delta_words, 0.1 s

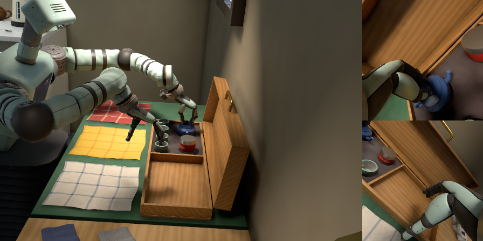R -70 549 1103, 0 100 0, 100 0 1, 81, tips 13 -10 103, 18 89 104, 3 90 105. L 70 622 1424, 0 100 0, -100 0 -2, 6, tips 14 -28 104, 18 -46 105, 4 -48 105. Base. Camera 1483, 3 40 92, 100 -8 0

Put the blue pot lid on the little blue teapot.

R right 0 L down 1t500501500i500499500m500499500 B500500500
